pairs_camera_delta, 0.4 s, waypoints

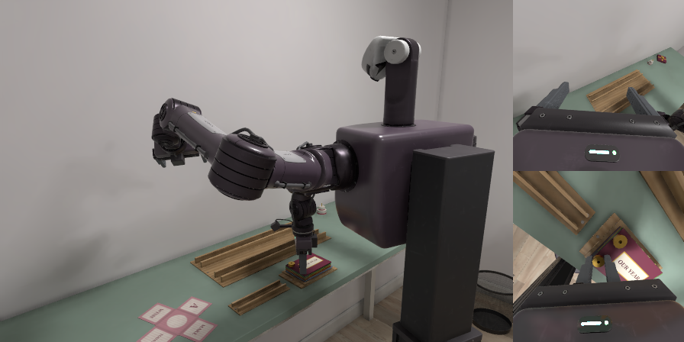R 150 314 1168, 3 97 25, 4 -25 97, 22. L -213 -30 1056, 0 33 94, 99 -12 4, 110. Base. Camera 648, -3 -97 -25

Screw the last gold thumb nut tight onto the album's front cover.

R: position x=-1 y=+0 z=+0 rotation rx=+1.7 ry=+49.5 rz=+12.6 grip=-4 | L: position x=+0 y=+0 z=+0 | base forward=+0 left=+0 turn_left=+0.0
